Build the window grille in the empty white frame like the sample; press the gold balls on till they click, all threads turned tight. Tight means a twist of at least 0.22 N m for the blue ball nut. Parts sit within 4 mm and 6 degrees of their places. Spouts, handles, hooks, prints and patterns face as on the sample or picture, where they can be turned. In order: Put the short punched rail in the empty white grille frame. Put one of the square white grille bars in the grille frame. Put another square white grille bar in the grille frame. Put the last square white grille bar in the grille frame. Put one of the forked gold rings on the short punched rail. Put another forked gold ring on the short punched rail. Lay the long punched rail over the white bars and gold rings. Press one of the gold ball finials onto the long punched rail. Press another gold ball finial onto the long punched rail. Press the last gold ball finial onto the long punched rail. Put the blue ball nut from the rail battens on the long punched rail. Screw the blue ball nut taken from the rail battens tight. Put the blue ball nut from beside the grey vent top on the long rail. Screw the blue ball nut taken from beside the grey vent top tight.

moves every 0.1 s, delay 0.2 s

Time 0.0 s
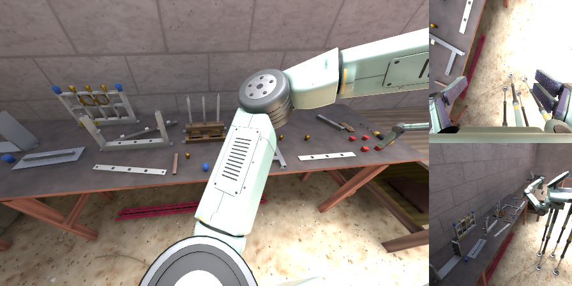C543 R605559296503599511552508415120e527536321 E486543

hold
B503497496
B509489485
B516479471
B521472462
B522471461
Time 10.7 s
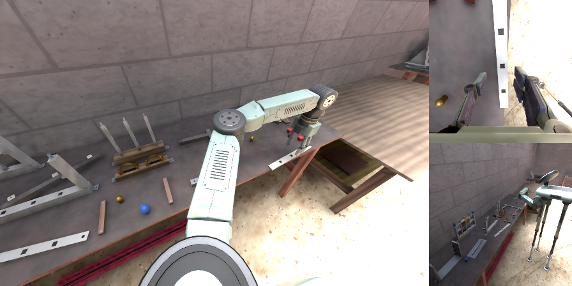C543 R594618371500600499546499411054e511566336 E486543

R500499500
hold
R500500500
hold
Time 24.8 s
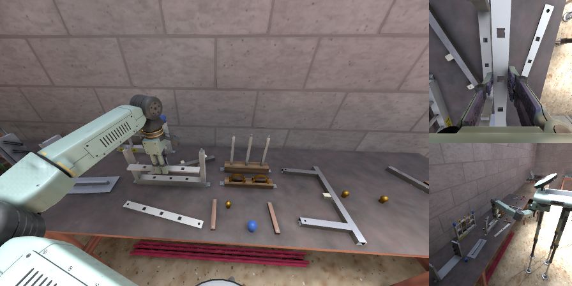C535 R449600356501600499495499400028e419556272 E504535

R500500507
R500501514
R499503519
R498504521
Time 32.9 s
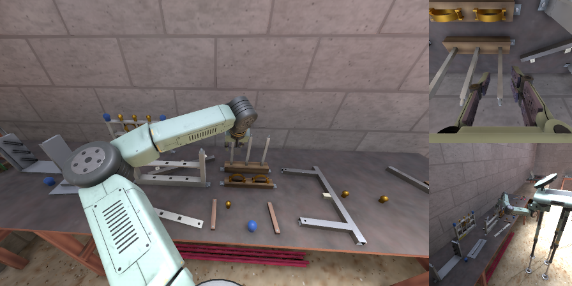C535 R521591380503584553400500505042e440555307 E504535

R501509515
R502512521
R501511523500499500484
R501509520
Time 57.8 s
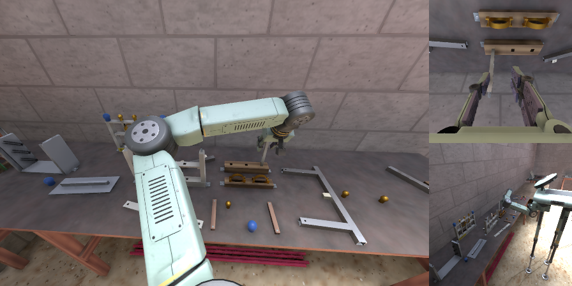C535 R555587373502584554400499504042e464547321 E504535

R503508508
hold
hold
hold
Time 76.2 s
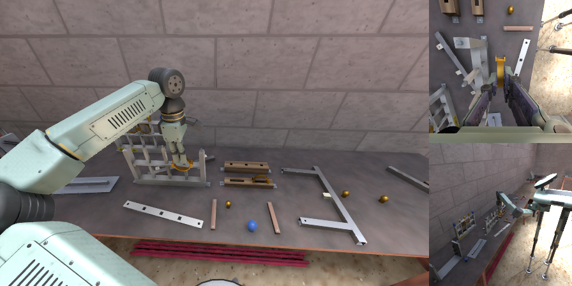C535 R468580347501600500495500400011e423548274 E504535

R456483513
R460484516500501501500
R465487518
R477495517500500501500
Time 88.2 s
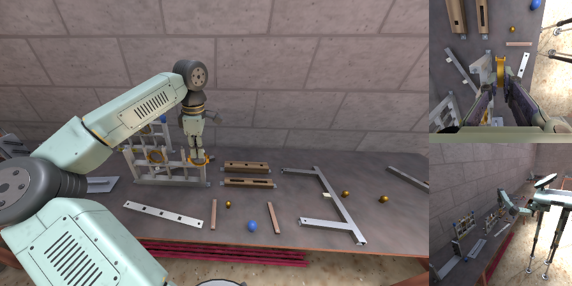C535 R483576350501600500495500400011e429549287 E504535

R453486509
R460490511
R473495513499500501500
R488502513
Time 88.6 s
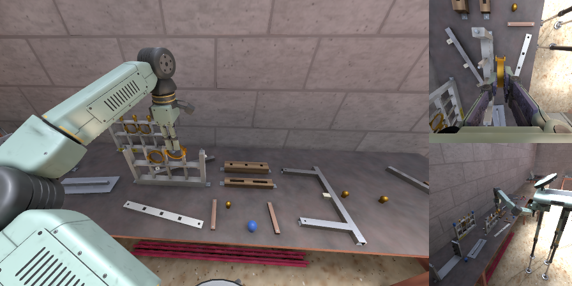C535 R462570354501600500495500400011e426546280 E504535

R497503509
hold
R500500500
hold
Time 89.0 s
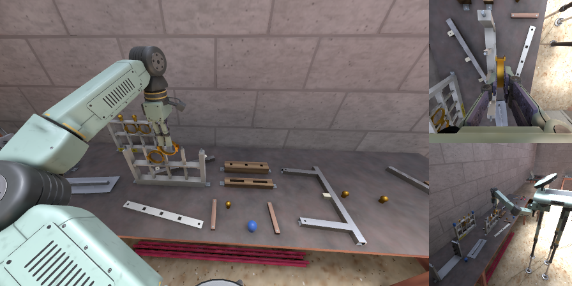C535 R457570358500600498495498400011e427546282 E504535

hold
hold
hold
R501499508
R501500517501501500500
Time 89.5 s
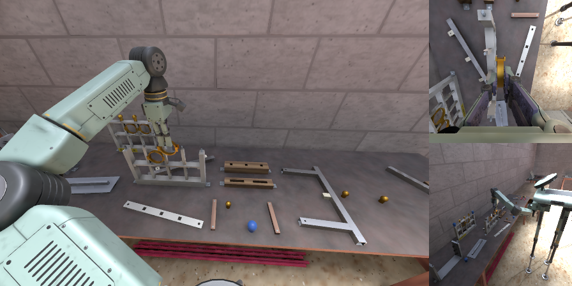C535 R457570358500600499495499400011e427546282 E504535

R502503521
R501506519500501500500
R501509512
R500512504
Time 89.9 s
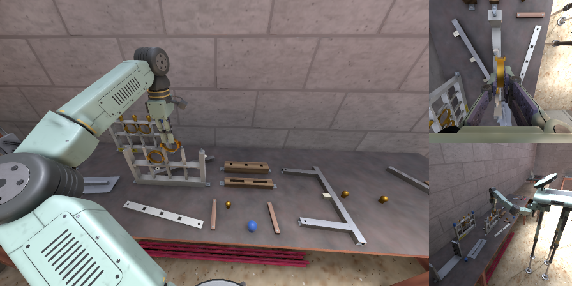C535 R457571364500600499494499400011e429547287 E504535

R500511500501500500500
R500509499
R500509500
R500507500
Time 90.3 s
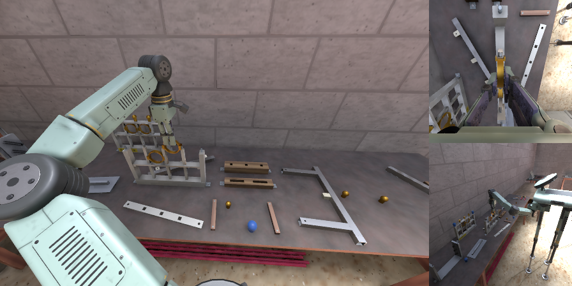C535 R457576367500600499493499400011e429549289 E504535

R500504500
hold
hold
hold
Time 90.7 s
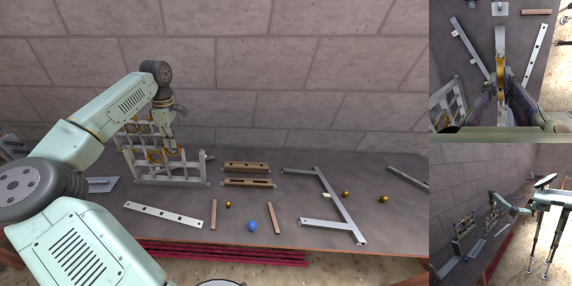C535 R457579367500600499493499400011e428550288 E504535

R500508500
R500517500
R500522500500499500500e496503494
R500523500e497496491
R500517499500499500500e498497494
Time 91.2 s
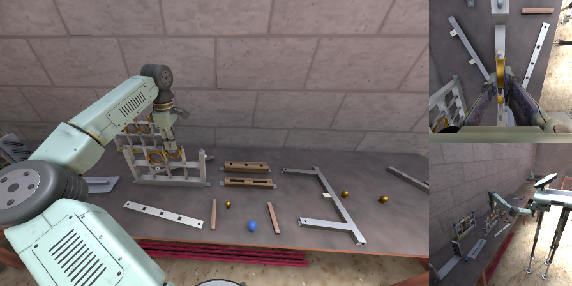C535 R457581367500600499493499400011e427552288 E504535

R500510500500499500515
R500505500500500500500
hold
hold
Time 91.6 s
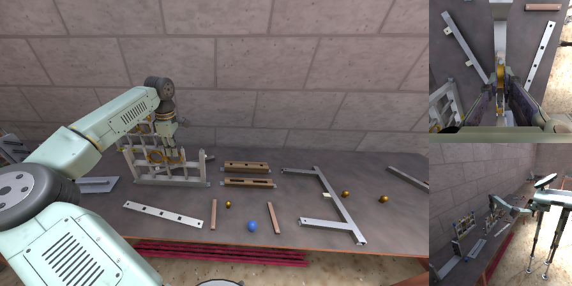C535 R457590367500600499495499400011e426551285 E504535

hold
hold
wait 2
R500492500500500500511
R500482500
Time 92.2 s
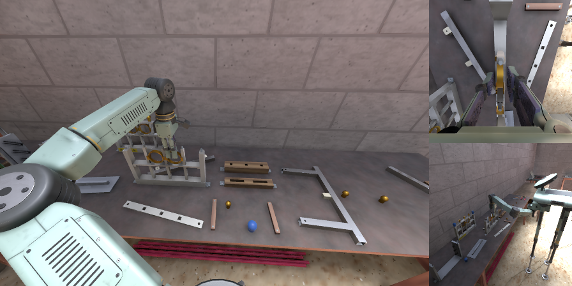C535 R457590367500600499494499400026e426552285 E504535

R500472498
R499468494500500500521
R497483480500502500500
R494502465500504500500
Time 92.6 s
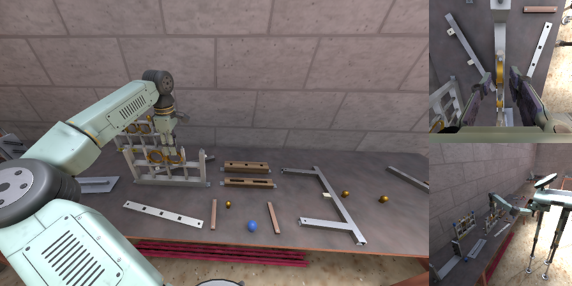C535 R457583366500600499494499400037e428548286 E504535

R492518458500505500500
R492527459500505500500
R492534463500504500500
R492538466500504499500e486514462
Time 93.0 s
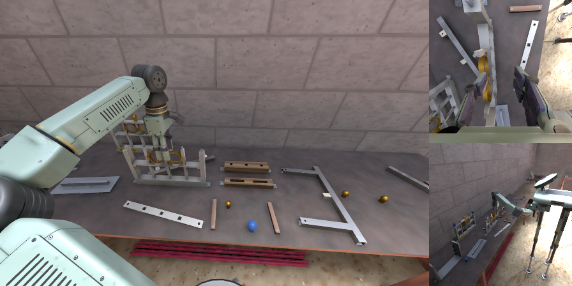C535 R455582354500600500490500401054e423549274 E504535

R492541472499505499500e491507464
R491544474499505500500e492512469
R491544477500505500500
R491543478500504499500
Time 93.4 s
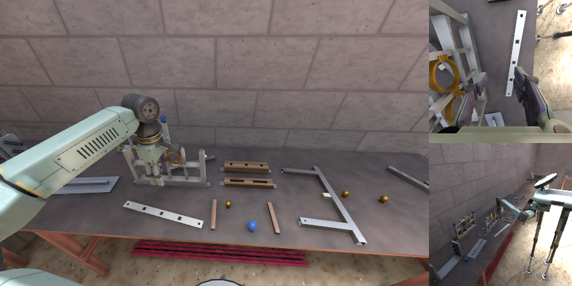C535 R452595341500600501484501401054e417555258 E504535

R493543482499503500500
R495540487500503500500
R497531493500502500500
R499519497
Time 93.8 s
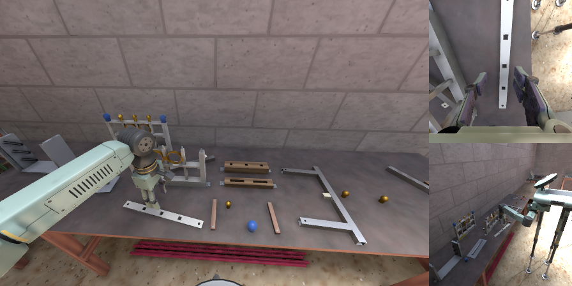C535 R448617330500600500477500403054e413565247 E504535

R500510500
hold
hold
hold
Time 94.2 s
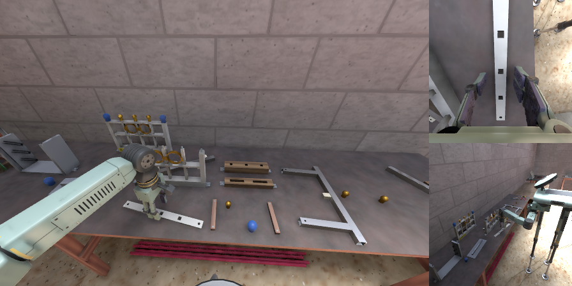C535 R448627328500600500475500403054e412570245 E504535

hold
R500505499500500500489
R500510499
R500513499
R500513500500500500486
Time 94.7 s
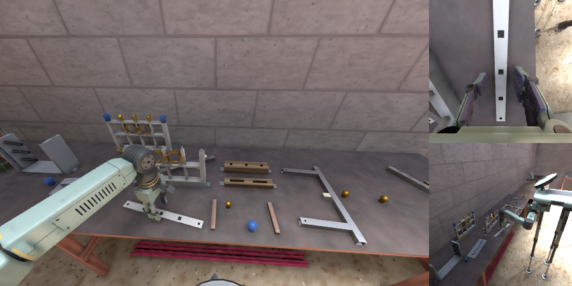C535 R448628328500600500475500403051e412570245 E504535

R500512500
R500510500
R500506500
hold
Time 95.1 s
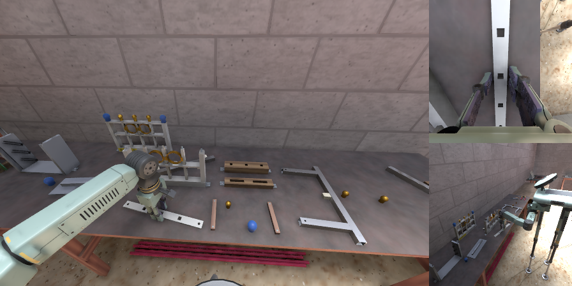C535 R448634328500600500475500403035e412573245 E504535

hold
R499500500500500500466
hold
hold
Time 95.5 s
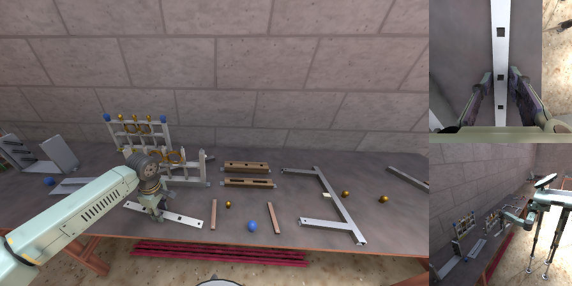C535 R448634328500600500475500403035e412574245 E504535

hold
hold
hold
hold
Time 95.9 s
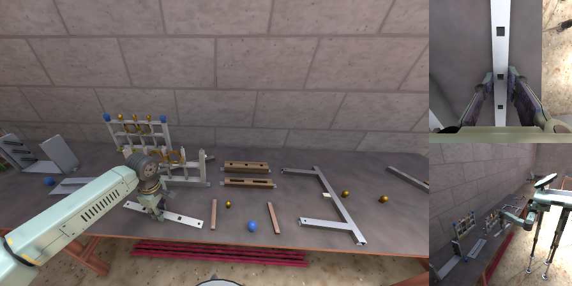C535 R447634328500600500475500403028e412574245 E504535

hold
R500492500
R500482500
R500470500
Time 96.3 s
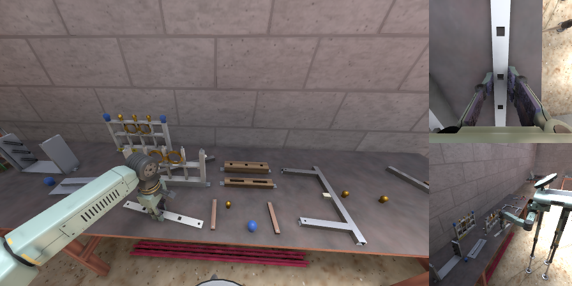C535 R447634328500600500475500403028e412574245 E504535

R500464500
R500468500
R500479500
R500490500
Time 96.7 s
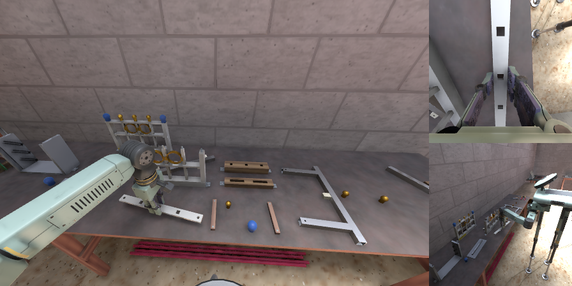C535 R447622328500600500475500403028e413568244 E504535

hold
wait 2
R500498500
R500497501
R501492503500499500500
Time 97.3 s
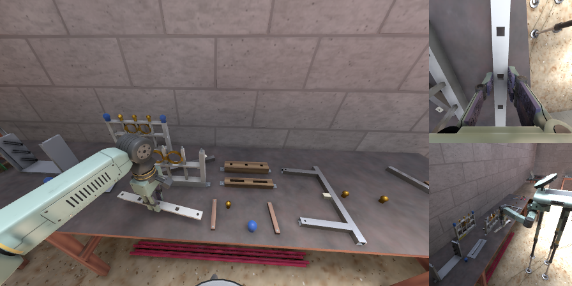C535 R447618328500600500475500403028e413566244 E504535

R503485505500498500500
R505474509500497500500
R507465514500496500500
R508460517500495500500
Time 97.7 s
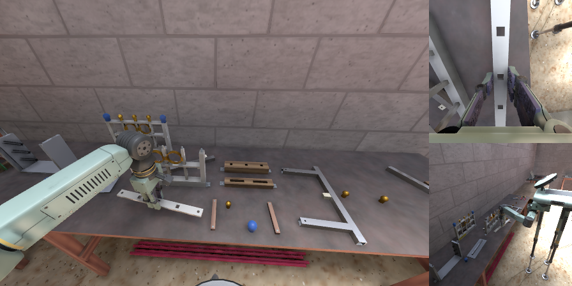C535 R448615329500600500477500403028e414564246 E504535

R509458518500495500500
R510456519500495500500
R510457520500495501500
R511459522501495501500
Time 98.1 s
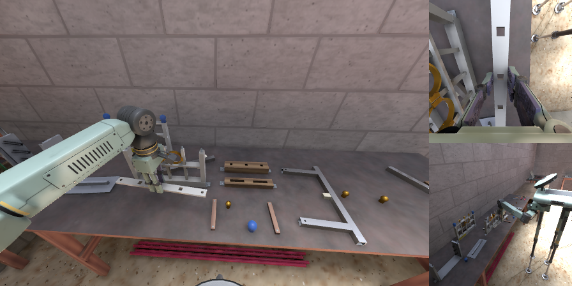C535 R451601335501600500483500402028e416555254 E504535

R511462524501495500500e513484528
R511467527500496500500e513489531
R510476527500497500500e514489529
R507487522501498500500
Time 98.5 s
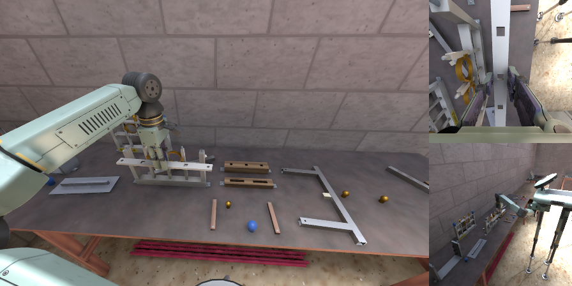C535 R456581346500600500491500400028e422545266 E504535

R503495516
R501499508
hold
R500499500
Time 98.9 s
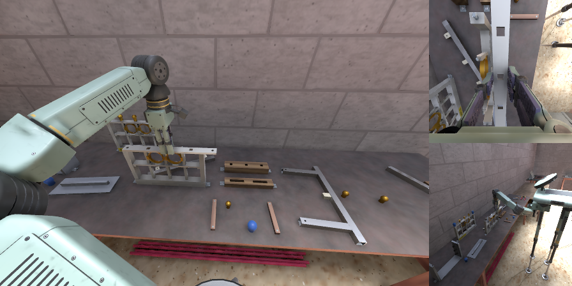C535 R459575355501600500495500400028e426543276 E504535

hold
hold
hold
hold
R494499505
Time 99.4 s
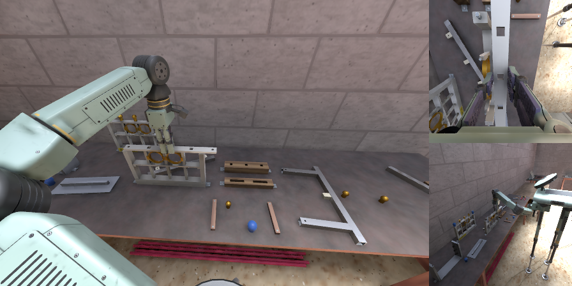C535 R459575356501600501495501400028e426543276 E504535

R488499511
R483499517
R480498520
R481500519500499501500
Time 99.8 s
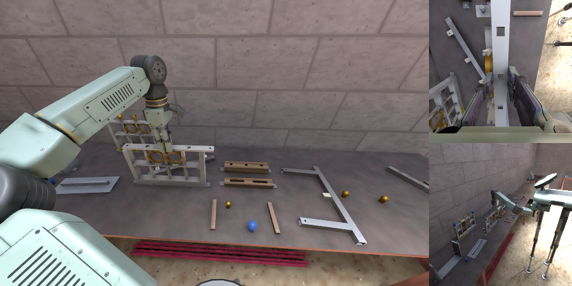C535 R456575358501600500494500400028e427543278 E504535

R483503516
R490507509
R497509503
R500508500
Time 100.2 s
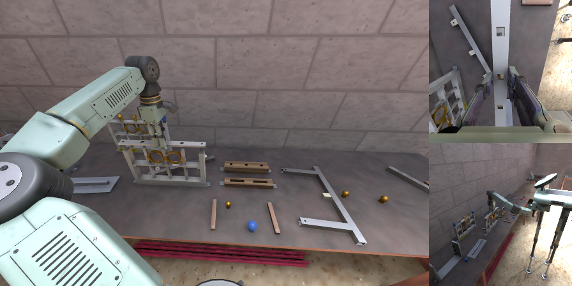C535 R448576366500600500495500400028e429544283 E504535

R501506500
R500506500
R500506499
R500506499
